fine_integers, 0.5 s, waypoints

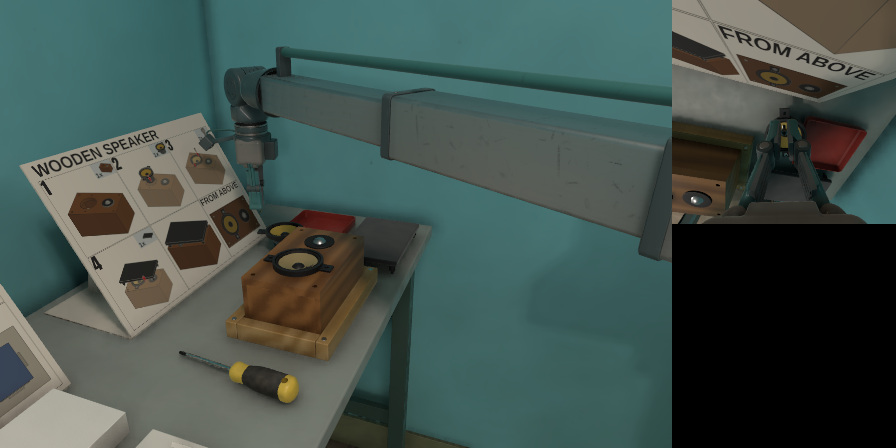R 942 -534 109, 0 1 -100, 28 -96 -1, 7. Base. Camera 438 286 466, 34 -85 -40, -93 -37 -1
94155,-53402,10904,-31045,-4379,6,737,0,0,0

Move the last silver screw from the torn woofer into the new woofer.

94170,-53435,9435,-31089,-4374,-34,493,7,19,0
